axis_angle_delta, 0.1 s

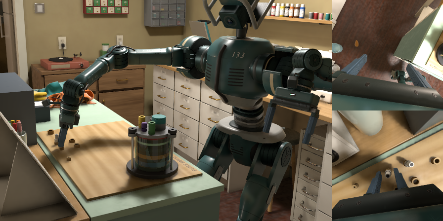R 607 -366 41, 21 -13 -97, -48 -88 1, 34. L 359 407 220, 34 0 -94, -1 -100 0, 110. Base. Camera 1332 928 575, -67 -69 -27, -72 70 2

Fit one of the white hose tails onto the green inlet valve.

right position: -0.1 0.0 -0.3
left position: 0.0 0.0 0.0
